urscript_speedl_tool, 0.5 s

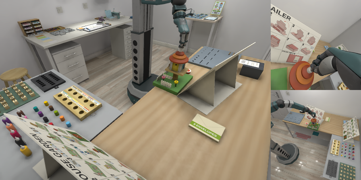R 250 303 784, 0 100 -1, 6 -1 -100, 0, tips 16 44 124, 24 52 125, 6 49 124. Base. Camera 1357, -1 62 79, 100 2 0

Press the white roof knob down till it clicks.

speedl(in_tool([0.002, -0.004, 0.030, 0.00, 0.00, 0.00]), a=5)
rq_move(255)
set_thumb([-0.002, -0.018, 0.009])
set_index([0.002, 0.008, 0.003])
set_middle([0.001, 0.008, 0.004])
set_base([0.000, 0.000, 0.000])
